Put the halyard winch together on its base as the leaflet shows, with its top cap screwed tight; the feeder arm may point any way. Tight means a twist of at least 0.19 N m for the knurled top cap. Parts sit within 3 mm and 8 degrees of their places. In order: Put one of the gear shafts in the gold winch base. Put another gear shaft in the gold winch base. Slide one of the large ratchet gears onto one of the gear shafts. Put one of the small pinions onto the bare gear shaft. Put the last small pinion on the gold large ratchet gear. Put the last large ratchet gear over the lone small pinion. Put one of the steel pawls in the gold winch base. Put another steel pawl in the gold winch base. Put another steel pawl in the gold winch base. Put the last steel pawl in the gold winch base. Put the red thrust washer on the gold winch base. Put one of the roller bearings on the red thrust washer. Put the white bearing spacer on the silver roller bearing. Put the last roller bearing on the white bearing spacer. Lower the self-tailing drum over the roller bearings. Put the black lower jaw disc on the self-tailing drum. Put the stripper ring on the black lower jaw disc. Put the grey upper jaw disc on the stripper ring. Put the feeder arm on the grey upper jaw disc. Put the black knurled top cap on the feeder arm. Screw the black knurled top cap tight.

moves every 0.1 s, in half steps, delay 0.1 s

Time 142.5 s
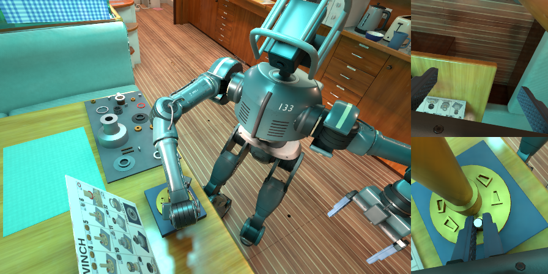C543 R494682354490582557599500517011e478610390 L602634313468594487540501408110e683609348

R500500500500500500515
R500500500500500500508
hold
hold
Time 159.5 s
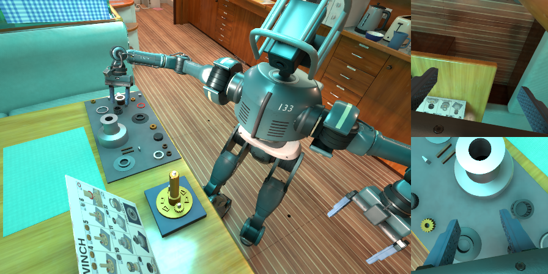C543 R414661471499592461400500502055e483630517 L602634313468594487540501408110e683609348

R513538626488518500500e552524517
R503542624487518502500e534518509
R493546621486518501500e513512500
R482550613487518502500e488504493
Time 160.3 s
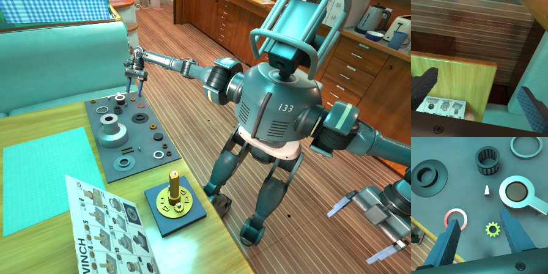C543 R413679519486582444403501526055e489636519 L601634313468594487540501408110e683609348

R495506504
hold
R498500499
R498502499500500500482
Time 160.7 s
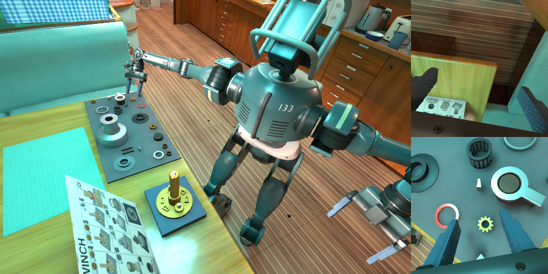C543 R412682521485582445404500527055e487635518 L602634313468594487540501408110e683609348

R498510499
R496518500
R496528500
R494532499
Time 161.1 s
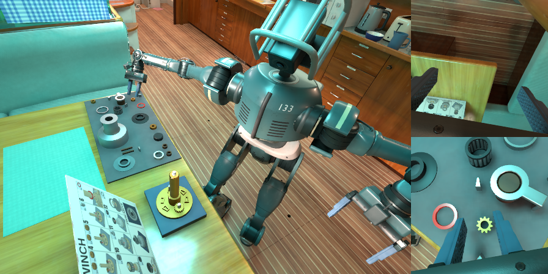C543 R411684521485582445404500527037e486636517 L602634313468594487540501408110e683609348

R496530500
R497522501
R500512500
R500502500500500500463
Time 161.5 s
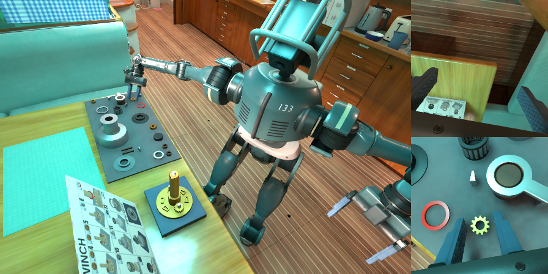C543 R410690521485582445404500527037e484637515 L601634313468594487540501408110e683609348

hold
R500500500
hold
hold
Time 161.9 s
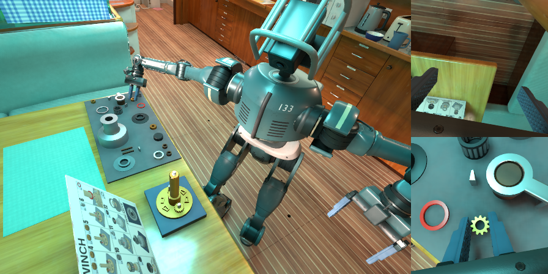C543 R410690521485582445404500527025e484637515 L602634313468594487540501408110e683609348

hold
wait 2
R502484496
R505466487500498500500
R517452457499492502500
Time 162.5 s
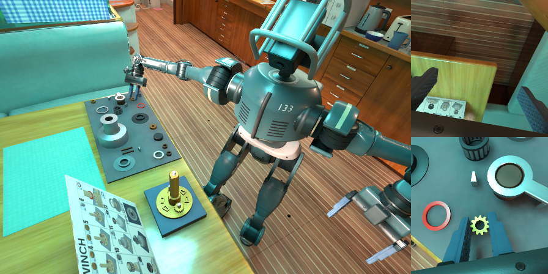C543 R410688521485582445404500527024e485637516 L601634313468594487540501408110e683609348

R533448427499486502500e557518522
R545448404500480500500e558524515
R553452390498478499500e549522511
R556458385498478499500e539518508
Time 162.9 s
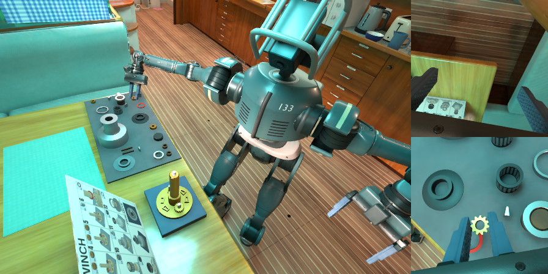C543 R418677504491582444401499516024e496640520 L602634313468594487540500408110e683609348

R557460383498476499500e529502509
R557464383498476499500e520486513
R556468380498476499500e510488507
R557472378496478498500e496496500
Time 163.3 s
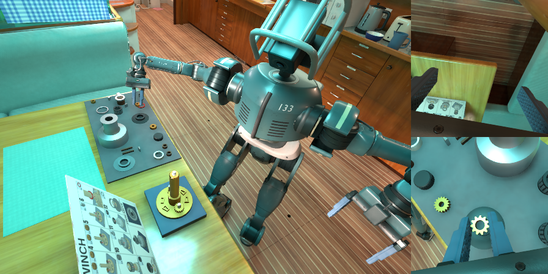C543 R431670479500583444400500499024e503640523 L602634313468594487540501408110e683609348

R557472378496478498500e487502495
R557476378498476499500e476500494
R556476380499476502500e463494489
R556478380498476499500e452488488
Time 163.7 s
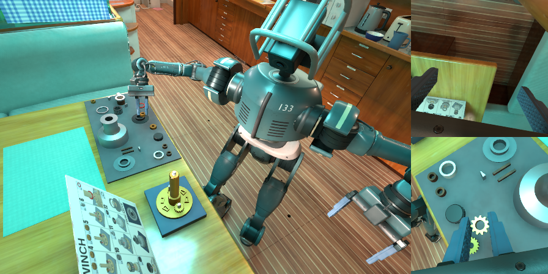C543 R443664453510582444402500482024e500640522 L602634313468594487540501408110e683609348

R557480378498478499500e440482481
R558484377498478499500e428474474
R557486378497476501500e418464467
R557490378497476501500e406452451
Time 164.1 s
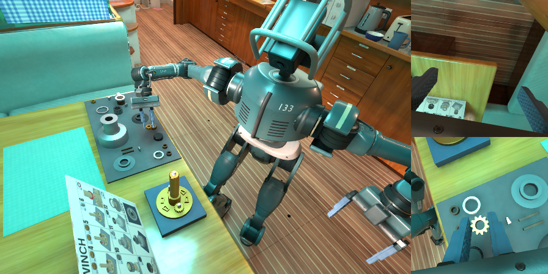C543 R456661427520582447406500466024e488635518 L602634313468594487540500408110e683609348

R557492378500478500500
R554496379500480500500
R554500379499480502500
R557508378497480501500
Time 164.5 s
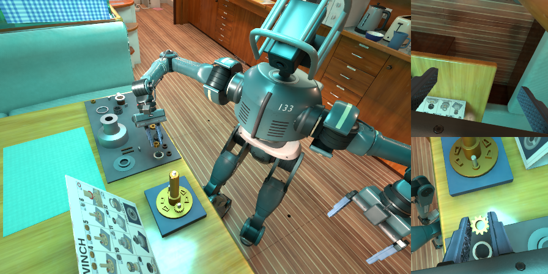C543 R469660402528582451413501451024e466621506 L601634313468594487540500408110e683609348

R556518380497480501500e424420368
R551532389497482501500e443444362
R546544402498484499500
R530544432
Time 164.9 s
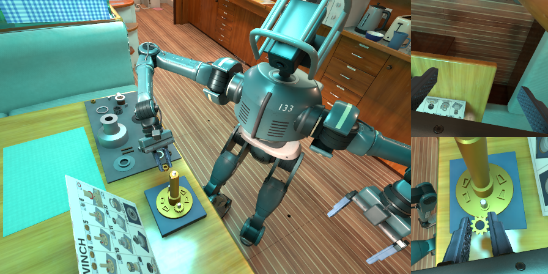C543 R481665378535582455421501438024e450604478 L601634313469594487540500408110e683609348

R514538462497496501500
R502522483
R498508495
hold
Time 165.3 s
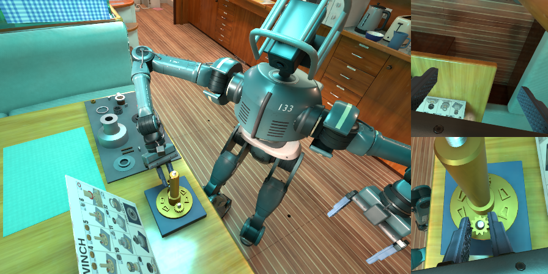C543 R484672371537582456423500436024e447602464 L601634313468594487540501408110e683609348

hold
hold
R501504498
R502508496
R504510497
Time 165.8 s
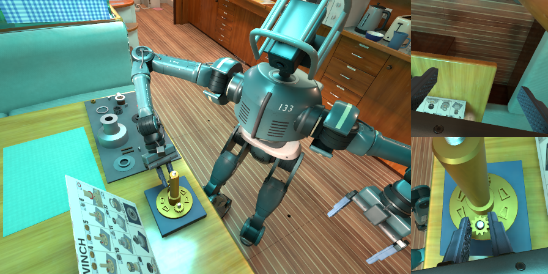C543 R484673370537582456423500436024e447602464 L602634313468594487540501408110e683609348

R503508499
R503510499
R500512500502500501500
R500512500
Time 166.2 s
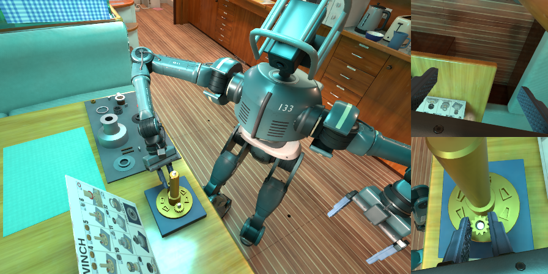C543 R485675370537582456423500436024e447603463 L602634313468594487540501408110e683609348

R500510500
R500512500
R500512500
R500510500
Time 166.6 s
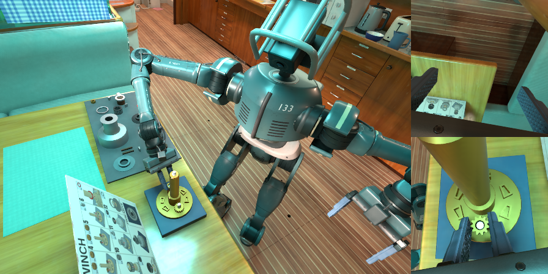C543 R485677370537582456423500436024e446603462 L602634313468594487540501408110e683609348

R500510500e499516502
R500512500e498514504
R500512500
R500510500
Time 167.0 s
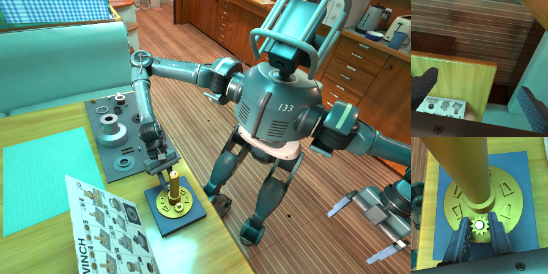C543 R485680370537582456423500436024e446606462 L601634313468594487540501408110e683609348

R500512500
R500510500
R500510500
R500510500
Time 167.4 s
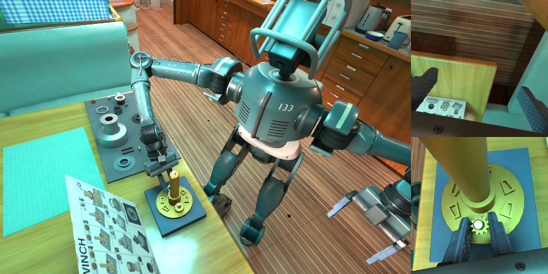C543 R485682370537582456423500436024e446607461 L601634313468594487540501408110e683609348

R500510500
R499508502
R500500500
hold
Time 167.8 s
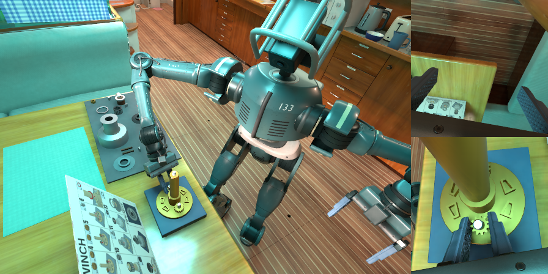C543 R485683370537582456423500436024e446607461 L602634313468594487540501408110e683609348

R500500500
hold
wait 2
R500500500500500500514
R498498499500500500508
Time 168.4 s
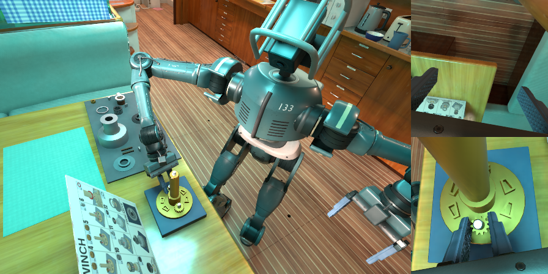C543 R485683370537582456423500436024e446607460 L602634313468594487540501408110e683609348

R493486505
R485470515
R478454529500502500500
R465446543500508500523
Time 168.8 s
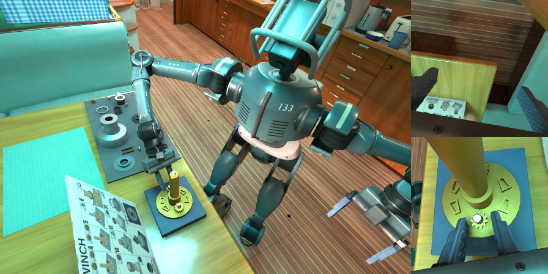C543 R483678372536582456423500436032e446606464 L601634313468594487540501408110e683609348

R446442562500520500500
R430442578500530500500
R422448589500538500500
R417456594501544498500
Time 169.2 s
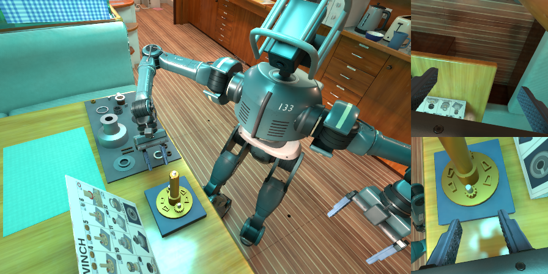C543 R470666386528582450413499450055e452608485 L601634313468594487540501408110e683609348

R413464596501548498500
R411470597500550500500e577552585
R410472599500552500500e575552568
R408476602501552498500e569542553
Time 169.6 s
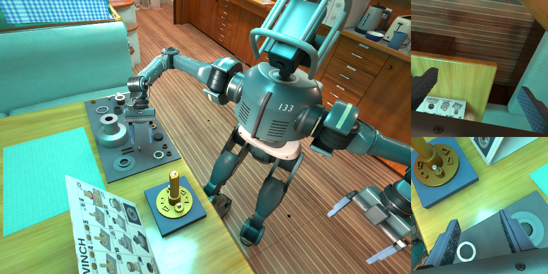C543 R451658407509582443401500484055e468618508 L602634313468594487540501408110e683609348

R405480603503554499500e559528541
R405482603502556501500e550522529
R405484603500556500500e542518523
R405488603500558500500e531512515
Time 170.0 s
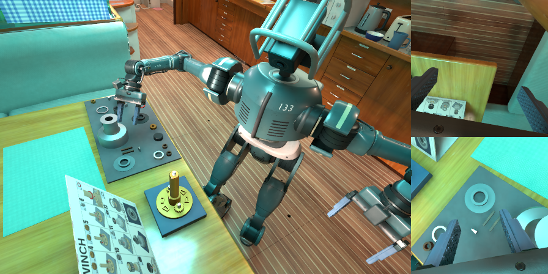C543 R431653429486582444403500524055e482625518 L602634313468594487540501408110e683609348

R404492605502558501500e525504513
R403494607502558501500e514500508
R403496607500560500500e505498503
R404500605500560500500e497492501
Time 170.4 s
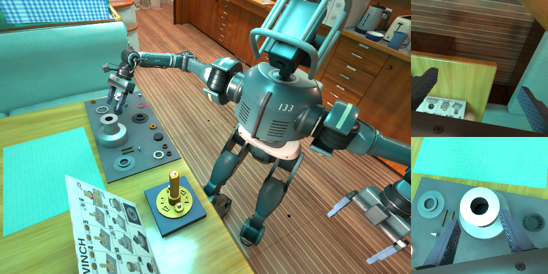C543 R411651452464582455422500563055e487627520 L602634313468594487540501408110e683609348

R404504605502560501500e489490496
R403508607502560501500e480488491
R403514607502560501500e473484487
R407522604502560501500e464482483
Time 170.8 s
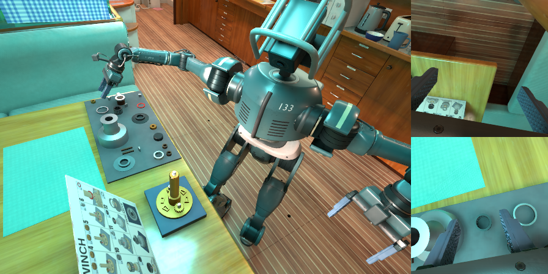C543 R390652475449582475456501590055e485626520 L601634313468594487540501408110e683609348

R408530602502560501500e461484476
R411538602502558501500e451480469
R413552596502556501500e442476459
R421566587502552501500
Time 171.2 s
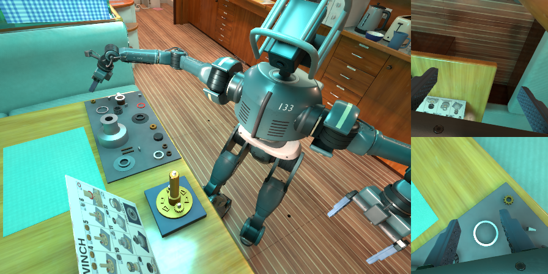C543 R371660497443582499498501600055e477622515 L602634313468594487540501408110e683609348

R436580568501540503500
R454586550503530504500
R472566530503518504500
R486542513
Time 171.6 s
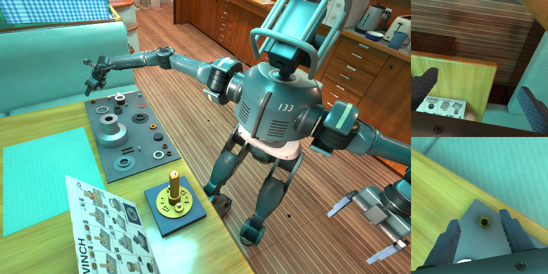C543 R359677510445582514526500597055e464616503 L601634313468594487540501408110e683609348

R495522504
hold
hold
hold
